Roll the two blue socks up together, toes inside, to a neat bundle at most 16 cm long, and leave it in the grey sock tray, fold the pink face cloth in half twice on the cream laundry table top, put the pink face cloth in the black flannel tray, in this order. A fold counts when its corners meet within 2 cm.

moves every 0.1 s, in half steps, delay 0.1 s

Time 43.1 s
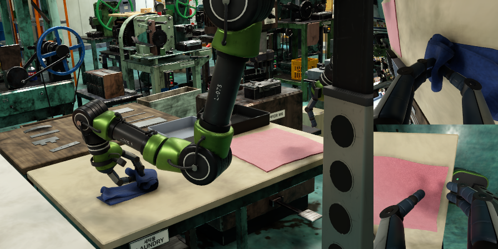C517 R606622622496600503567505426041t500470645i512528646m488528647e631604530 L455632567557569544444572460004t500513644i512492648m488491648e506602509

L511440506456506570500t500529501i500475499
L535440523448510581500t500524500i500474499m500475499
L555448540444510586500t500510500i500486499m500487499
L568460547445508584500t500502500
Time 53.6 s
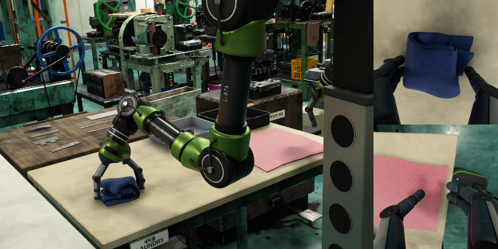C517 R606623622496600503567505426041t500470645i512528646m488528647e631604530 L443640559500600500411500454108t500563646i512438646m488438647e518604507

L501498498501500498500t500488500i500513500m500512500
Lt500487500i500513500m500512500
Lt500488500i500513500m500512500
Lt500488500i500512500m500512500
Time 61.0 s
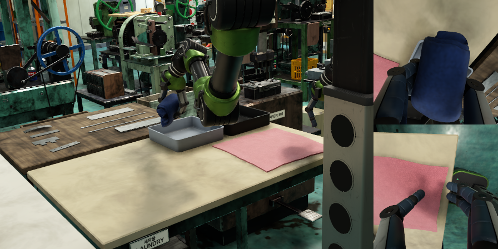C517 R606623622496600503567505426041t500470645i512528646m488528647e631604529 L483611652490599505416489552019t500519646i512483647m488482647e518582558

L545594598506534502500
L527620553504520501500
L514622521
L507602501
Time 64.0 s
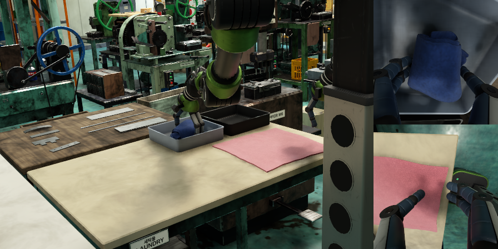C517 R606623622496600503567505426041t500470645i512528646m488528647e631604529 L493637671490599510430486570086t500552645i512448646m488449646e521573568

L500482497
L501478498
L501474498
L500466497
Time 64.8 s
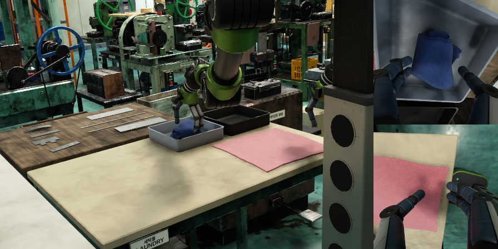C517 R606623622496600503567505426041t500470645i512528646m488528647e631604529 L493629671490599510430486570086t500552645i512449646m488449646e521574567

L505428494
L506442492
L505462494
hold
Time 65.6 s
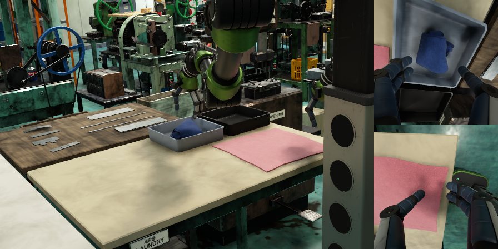C517 R606623622496600503567505426041t500470645i512528646m488528647e631604529 L494616670490599510430486570086t500552645i512449646m488449646e521574567

L517494473t500488500i500513500m500512500
L536490446t500488500i500513500m500512500
L558486416t500488500i500513500m500512500
L574484393500502500500t500488500i500512500m500512500
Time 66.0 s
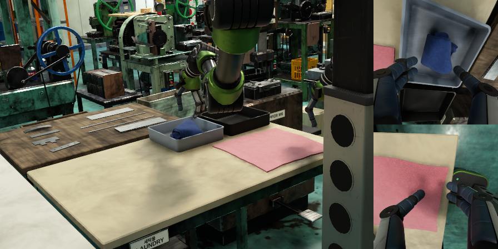C517 R606623622496600503567505426041t500470645i512528646m488528647e631604529 L497615666490599510430486570065t500541645i512460646m488459646e522577564

L588488378t500496500i500503500m500503500
L595496369497504497500t500493499i500505500m500505500
L602506367495504496500t500497500m500503500
L605512364495506496500t500495500i500504500m500505500
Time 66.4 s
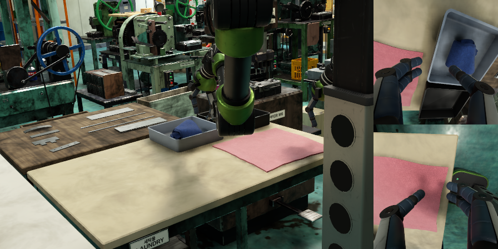C517 R606623622496600503567505426041t500470645i512528646m488528647e631604529 L511613647491599510431486571049t500533645i512467646m488467647e528589549

L606518365495506496500t500500501i500501500m500501500
L608520366495508496500t500490498i500508499m500508499
L608522366494508495500t500499500i500503500m500503500
L607522368494508495500t500493498i500505499m500506499
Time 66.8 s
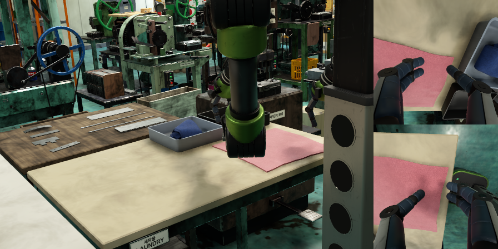C517 R606623622496600503567505426041t500470645i512528646m488528647e631604529 L528616626493599509434488574038t500527645i512472646m488472646e533598532

L605524369494506495500t500503501i500499501m500499501
L602522374493506497500
L593520385494506498500t500504501
L582518399495506496500m500499500
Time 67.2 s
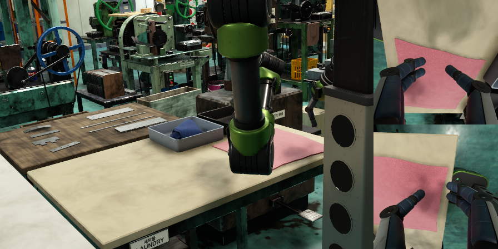C517 R606623622496600503567505426041t500470645i512528646m488528647e631604530 L545620605495600507436492577038t500528645i512472647m488473647e534603516

L564514421495504496500
L548510441
L529506461
hold
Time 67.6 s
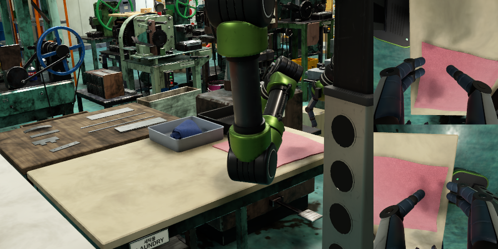C517 R606623622496600503567505426041t500470645i512528646m488528647e631605530 L555622593496600505438494578040t500529645i512472647m488472647e534605507

hold
hold
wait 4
L500500497
hold
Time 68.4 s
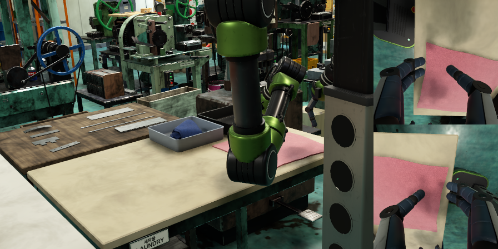C517 R606623622496600503567505426041t500470645i512528646m488528647e631605530 L556622591497600504438495578040t500529645i512472647m488472647e533605506

hold
R501512496 L501514496
R501530493 L502530494
R500552490 L503552493
R499568489 L506566492
R499574489 L505574494
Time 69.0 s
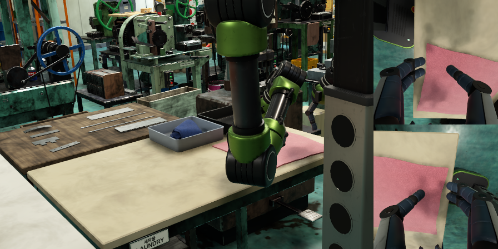C517 R606626621496600503567505426041t500470645i512528646m488528647e632604527 L556626591497600504438495578040t500529645i512472647m488472647e532605504

R500572490503498500500 L505572494
R499558492 L502560494
R499544494 L501544496
R500526497 L500526497
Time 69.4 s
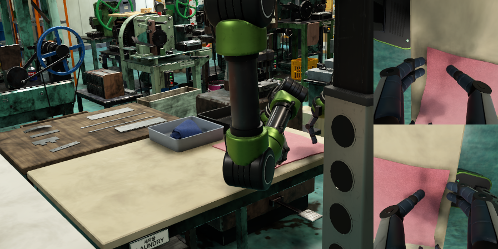C517 R606638620496600503568505427041t500470645i512528646m488528647e633603522 L557638590497600504438495578040t500529645i512472647m488472647e531605500

R500512497500500500500
hold
Ri500500501
Li500499500
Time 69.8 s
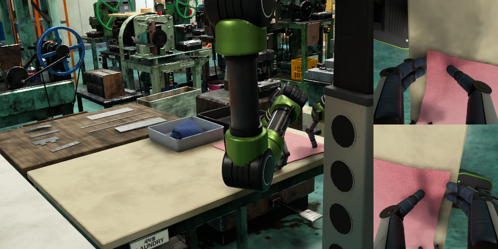C517 R606641620496600504568505427040t500470645i512528646m488527646e633603521 L557640590497600504438495578040t500529645i512473646m488473646e530605500

Rm500501501
R498506499t500505500i500496500m500496500 Lt500495500i500504500m500505500
R496506502 L496504502
R493506505i500496500 L493504505
R492506507t500505500i500496500m500496500 L492504507t500495500i500504500m500504500
R492504507t500505500m500496500 L492504507t500495500i500504500m500504500
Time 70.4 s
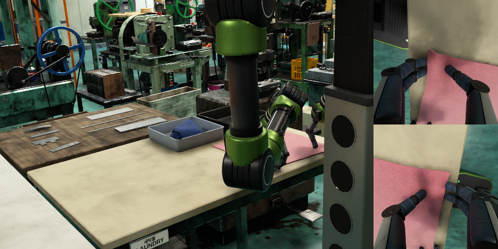C517 R606641620497600504568505427034t500475645i512525646m488525646e633603522 L557641590497600504438495578032t500525645i512475646m488476646e530605500

R492504507i500496501m500496501 L492504507t500496500i500504500m500504500
R493504505t500504501m500496501 L492504507t500496500i500504500m500504500
R493504505t500504501i500496501m500496501 L492504507t500496500i500504500m500504500
R492506507t500504500i500495500m500495500 L492504507t500496501i500504501m500504501
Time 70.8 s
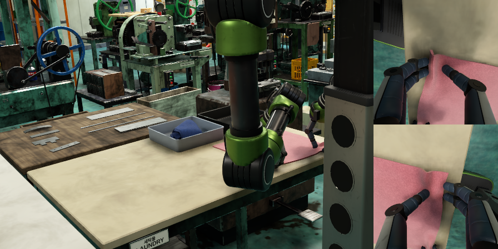C517 R605641621497600504568505427025t500480645i512522646m488522647e633603523 L556641591497600505438495578022t500520645i512480646m488480646e530605500

R492506507t500505500i500495500m500495500 L492502507t500497501i500504501m500504501
R492506507t500505500i500495500m500494500 L492504507t500497500i500504500m500504500
R492506507t500504500i500495500m500495500 L492504507t500496500i500505500m500506500
R493506505t500504500i500495500m500495500 L492504507t500496501i500505500m500506500
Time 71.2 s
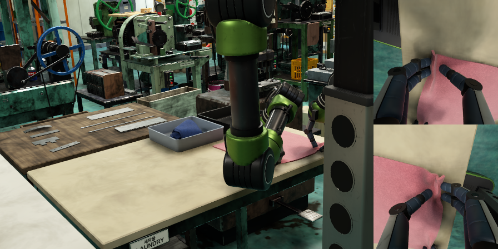C517 R604641622496600504568505427014t500486645i512517647m488517647e633604524 L555641592497600505438494578013t500514645i512484647m488484647e531605501

R495506503t500504501i500495500m500495500 L493504505t500497501i500505500m500505500
R496496505t500503501i500495500m500495500 L493496505t500496501i500505500m500506500
R495482506t500504501i500495500m500495500 L494482508t500495500i500506499m500506499
R493466512498500499500t500505500i500494499m500494499 L491466511498500499500t500495500i500507499m500507499
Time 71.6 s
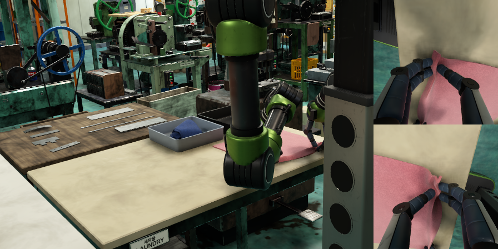C517 R603640623496600504568506427005t500491645i512513647m488513647e633604525 L555640593497600505438494578006t500510646i512487647m488488647e531605501

R491450518497500497500t500506499i500493499m500494499 L490450515t500493499i500507499m500508499
R492450517t500503499i500492499m500494499 L492452514498500499500t500498499i500506499
R495466509m500493500 L494466508i500507499m500506498
R497482503i500496498m500493499 Li500508499m500504498
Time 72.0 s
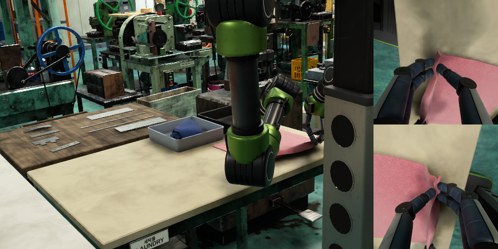C517 R602635626497600503568504427002t500492647i512511648m488510647e632605530 L553634596497600504438495578002t500509647i512490648m488491649e532605504

Rm500492499 Li500508499m500503498
Rt500507497i500494497m500495497 Li500504498m500504498
Rt500511495i500490497m500493496 Lt500491496i500506496m500508497
Rt500515493i500488495m500490494 Lt500487494i500509495m500511496
